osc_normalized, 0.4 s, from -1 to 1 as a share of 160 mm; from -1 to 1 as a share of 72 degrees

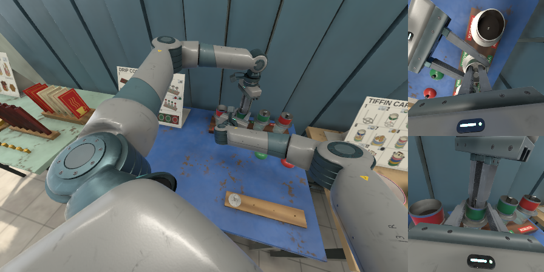R 670 311 124, 95 21 -24, 21 -98 0, 57. L 666 311 126, 0 0 -100, 52 85 0, 15. Base. Head 44 49. Camera 112 58 596, 47 46 -75, 70 -72 0

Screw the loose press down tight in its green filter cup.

[0.000, 0.000, 0.000, 0.000, 0.000, 0.000, 0.24, 0.000, 0.001, 0.006, 0.000, 0.001, -0.004, 0.54, 0.000, 0.000, 0.000, 0.000, 0.000]
